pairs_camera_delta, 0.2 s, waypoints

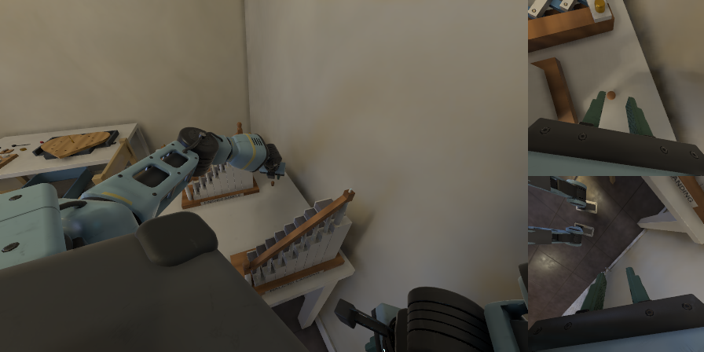R 197 336 312, 1 79 61, 30 -58 76, 34. L 49 2 870, 11 39 92, 98 13 -17, 36. Base. Head 44 38. Camera 608, 0 -79 -62

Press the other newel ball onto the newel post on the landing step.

R: position x=+0 y=+0 z=+0 | L: position x=-2 y=+8 z=+13
